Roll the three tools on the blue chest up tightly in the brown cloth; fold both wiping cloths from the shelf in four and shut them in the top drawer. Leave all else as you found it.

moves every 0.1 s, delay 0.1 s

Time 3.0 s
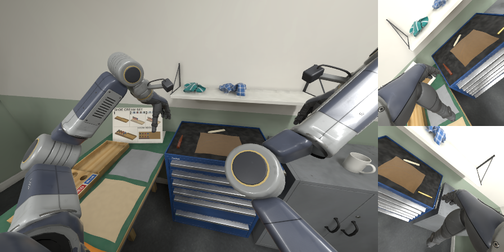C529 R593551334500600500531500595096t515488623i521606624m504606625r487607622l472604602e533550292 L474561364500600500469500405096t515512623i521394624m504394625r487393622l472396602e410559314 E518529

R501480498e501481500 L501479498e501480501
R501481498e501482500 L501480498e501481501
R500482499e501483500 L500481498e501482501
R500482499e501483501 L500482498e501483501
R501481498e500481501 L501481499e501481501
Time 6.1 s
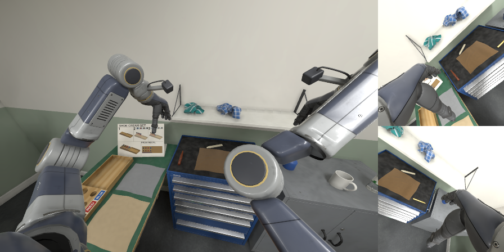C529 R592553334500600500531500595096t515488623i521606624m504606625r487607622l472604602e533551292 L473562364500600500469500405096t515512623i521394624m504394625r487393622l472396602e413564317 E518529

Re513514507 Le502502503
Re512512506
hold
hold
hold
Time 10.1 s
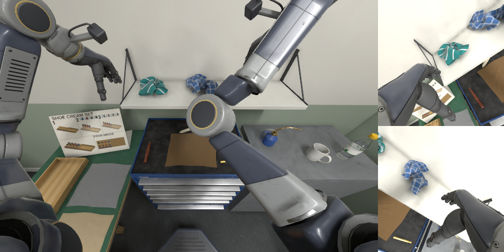C546 R555547359500600500500500600096t515488623i521606624m504606625r487607622l472604602e514550303 L433556351500600500500500400096t515512623i521394624m504394625r487393622l472396602e390559288 E500546

hold
hold
hold
R504505481t500505501i500495501m500494500r500494500l500496502e488496491 L501517489500506500500t500495501i500505501m500506500r500506500l500504502e488507484
R507512465t500512501i500488501m500488500r500488500l500491505e476491481 L502535479500512500500t500489501i500512501m500512500r500512500l500509505e478515467
R507517459t500511501i500487501m500488500r500488500l500492504e477495481 L500540475501514500500t500489501i500513501m500512500r500512500l500508504e481526468
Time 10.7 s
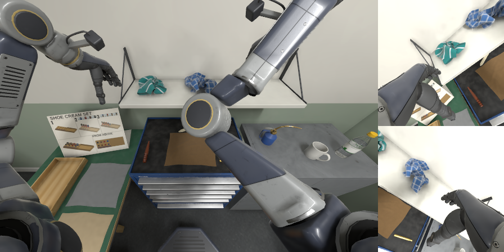C546 R556550352500600500500500600092t515493624i521599626m504601625r488601622l472600604e508548299 L432564346500600500491500400092t515507624i521400626m504400625r488399622l472400604e384562279 E500546

R507520460t500513500i500488500m500488500r500488500l500494503e482501485 L500540478501515500500t500487500i500512500m500512500r500512500l500506503e490535476
R508526470t500512500i500489500m500488500r500488500l501492503e485505487 L502539488500515500500t500488500i500511500m500512500r500512500l501508503e497537484
R509533480500499500500t500512500i500489500m500488500r500488500l501492502e486504487 L504537497499515500500t500488500i500511500m500512500r500512500l501508503e501533489
R509539489t500513500i500489500m500488500r500488500l500490502e487505488 L504534501499515500500t500498500i500501500m500503500r500506500l500509502e502530490
R508541494499498500500t500511500i500489500m500488500r500488500l500487500e489505490 L503531500500516500500t500489500i500504500m500502500r500505500l500508500e503527490
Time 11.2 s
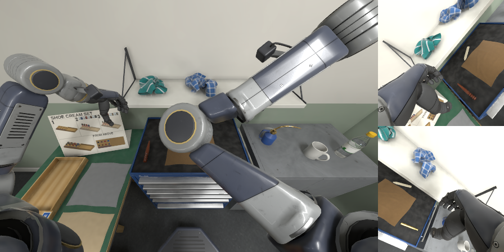C546 R560566339500600501499499600054t515512624i521581626m504581625r488581622l473587609e500549292 L433586342500600500463500407058t515490624i521417626m504417625r488417622l473412610e383581271 E500546

R506541495t500509500i500495500m500495500r500495500l500488500e492510494 L502529498500516500500t500498500i500503500m500503500r500503500l500501500e504524491
R504541494500499500500t500502500i500495500m500495500r500495500l500496500e495516497 L502527497500515500500t500496500m500505500r500504500l500503499
R504541495500498500500t500502500l500497500 L502526498501515500500t500499500m500501500r500502500l500503500e509524497
R504541497t500502499i500496499 L503525499500515500500t501484498i500508499m500503499e510523499
R505541498500499499500t501512498i500492499m500496499 L504525500500515500500t500499500i500502500m500502500e508517499
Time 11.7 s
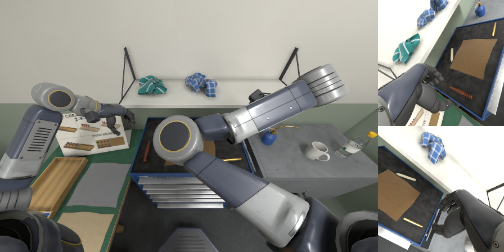C546 R562590337499600500496500600038t515520624i521572625m504573625r488573622l473576609e497558290 L434601342500600500437500423047t515483624i521422625m504420625r488421622l473419609e387594267 E500546

R504542498500498500500t500502500i500498500m500499500 L504526500500516500500t500491499i500506500m500505500e507514498
R503542498t500498501i500502501 L503526500500516500500t499507500i500497500m500501500e506512498
R502541498501499500500e500531497 L503526500500515500500
R501541499m500501500 L503526499500515500500
R501541500500498500500 L502528499500515500500
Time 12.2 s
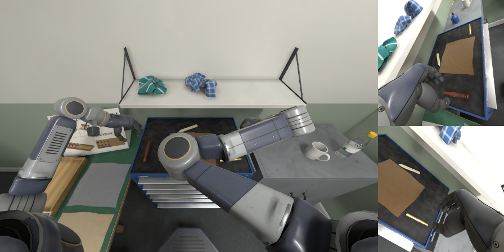C546 R563614337500600500493500600036t515521625i521572626m504572625r488573622l473575609e497573289 L435617342500600500416500445046t515483624i521422625m504422625r488421622l473419609e390601266 E500546

R500541502500498500500 L503530500501515500500
R500541503e502518495 L504532501501516500500
R500541504501499500500e502517495 L503535503500516501500
R500541506501498500500e504520496 L502538505500515501500
R499541507500498500500e504519496 L502539510500515500500
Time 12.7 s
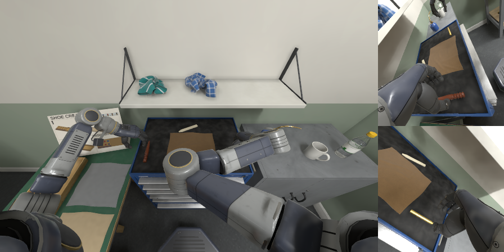C546 R562637339500600500490500599036t515521625i521572626m504572625r488573622l473575609e498584286 L436636344500600500404500473047t515484624i521422625m504422625r488421622l473419609e395606268 E500546

R498540507e505518496 L502541514500515500500
R498540508500499500500e505518496 L502542516501514500500
R498537508e506517497 L502539515501512500500
R499522504501499500500e504510498 L502523509501507501500
hold
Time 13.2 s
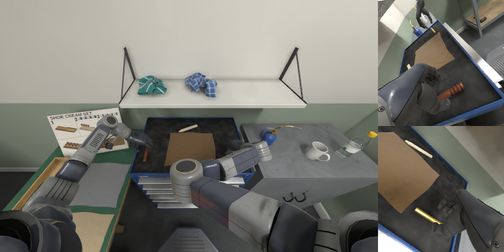C546 R561657343500600500488500599036t515521625i521572626m504572625r488573622l473575609e501593284 L437657352500600500400500496047t515484624i521422625m504422625r488421622l473419609e401606278 E500546

hold
L500498497500500500500
hold
hold
hold
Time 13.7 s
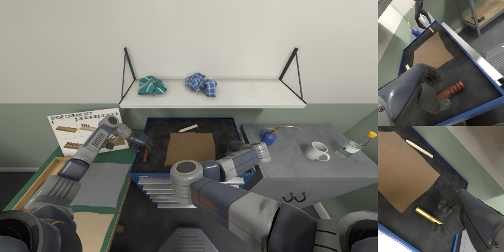C546 R561657344500600500488500599036t515521625i521572626m504572625r488573622l473575609e501593284 L436657352500600500400500496047t515484624i521422625m504422625r488421622l473419609e401606279 E500546

hold
R502499498 L502498498
L502498498
R502499498
hold
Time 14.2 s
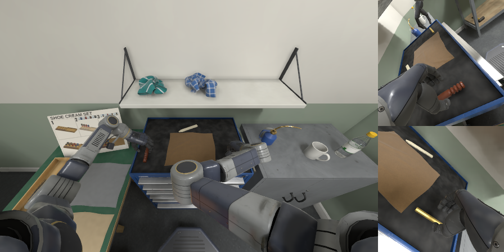C546 R561656343500600500488500599036t515521625i521572626m504572625r488573622l473575609e501593284 L437656352500600500400500496047t515484624i521422625m504422625r488421622l473419609e401606279 E500546

hold
hold
R501500499e502510495
Re505526485
Re509536478
Re513538476
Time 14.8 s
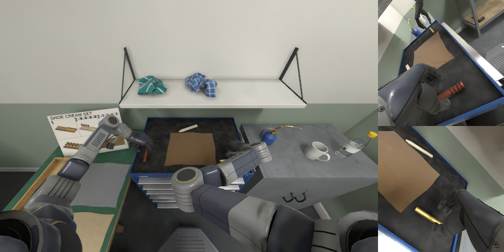C546 R561656343500600500488500599036t515521625i521572626m504572625r488573622l473575609e503602278 L437656352500600500400500496047t515484624i521422625m504422625r488421622l473419609e401606279 E500546

Re517536476
Re521534477
Re524532478
R501500499e526530479
Re529527480
